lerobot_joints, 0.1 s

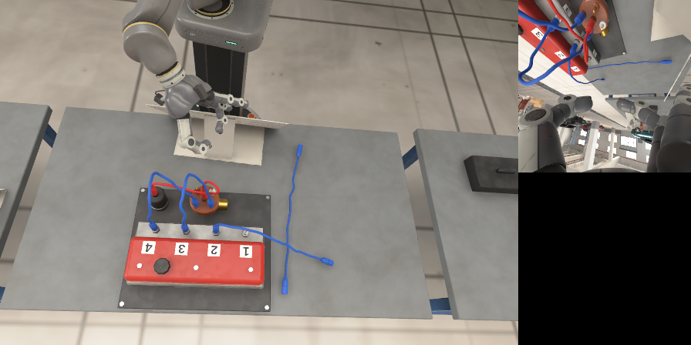R joints -50 21 -60 126 55 69 119, 546 132 341, 28 57 -77, -95 30 -12, 37, tips 0 -31 158, 30 123 159, 0 29 160, -30 125 157. Torso joints 899. Base. Camera 955 244 1055, -43 2 -90, -18 98 11
{"j1.pos": -50.1, "j2.pos": 20.8, "j3.pos": -60.4, "j4.pos": 125.9, "j5.pos": 54.7, "j6.pos": 68.6, "j7.pos": 118.8, "grip.pos": 25, "thumb_x.pos": 0.0, "thumb_y.pos": -31.3, "thumb_z.pos": 157.7, "index_x.pos": 30.3, "index_y.pos": 122.9, "index_z.pos": 158.7, "middle_x.pos": 0.0, "middle_y.pos": 29.5, "middle_z.pos": 160.2, "ring_x.pos": -30.3, "ring_y.pos": 125.2, "ring_z.pos": 156.5, "t1.pos": 898.8, "forward.pos": 0.0, "left.pos": 0.0, "turn_left.pos": 0.0}

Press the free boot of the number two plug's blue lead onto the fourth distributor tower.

{"j1.pos": -49.8, "j2.pos": 21.4, "j3.pos": -55.8, "j4.pos": 121.4, "j5.pos": 52.1, "j6.pos": 70.3, "j7.pos": 110.5, "grip.pos": 24, "thumb_x.pos": 0.0, "thumb_y.pos": -31.7, "thumb_z.pos": 157.9, "index_x.pos": 30.3, "index_y.pos": 125.5, "index_z.pos": 156.2, "middle_x.pos": 0.0, "middle_y.pos": 29.2, "middle_z.pos": 160.1, "ring_x.pos": -30.3, "ring_y.pos": 125.5, "ring_z.pos": 156.7, "t1.pos": 898.8, "forward.pos": 0.0, "left.pos": 0.0, "turn_left.pos": 0.0}
